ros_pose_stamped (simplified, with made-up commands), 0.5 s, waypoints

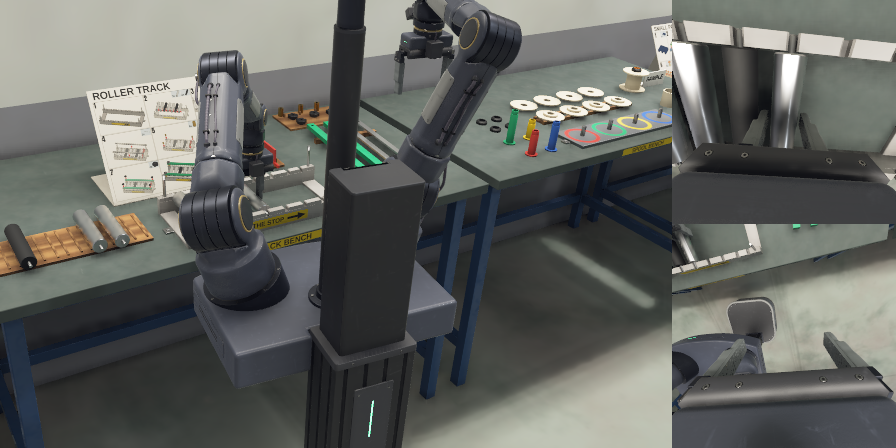R 294 -363 401, 0 0 -100, 0 -100 0, 110. L 541 -42 47, 0 0 -100, 12 -99 0, 43. Base. Camera -1126 573 981, 77 -40 -49, -43 -90 6
right_pose: {position: {x: 0.2935, y: -0.3632, z: 0.4015}, orientation: {x: -1.000, y: 0.000, z: 0.001, w: 0.001}}
right_gripper: {position: 0.1100}
left_pose: {position: {x: 0.5411, y: -0.0417, z: 0.0475}, orientation: {x: -0.998, y: -0.061, z: 0.000, w: 0.001}}
left_gripper: {position: 0.0432}
base: {forward: 0.0000, left: 0.0000, turn_left: 0.000}

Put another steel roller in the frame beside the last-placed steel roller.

right_pose: {position: {x: 0.2937, y: -0.3634, z: 0.4014}, orientation: {x: -1.000, y: 0.000, z: 0.001, w: 0.000}}
left_pose: {position: {x: 0.5421, y: -0.0401, z: 0.0741}, orientation: {x: -0.998, y: -0.064, z: -0.001, w: -0.002}}
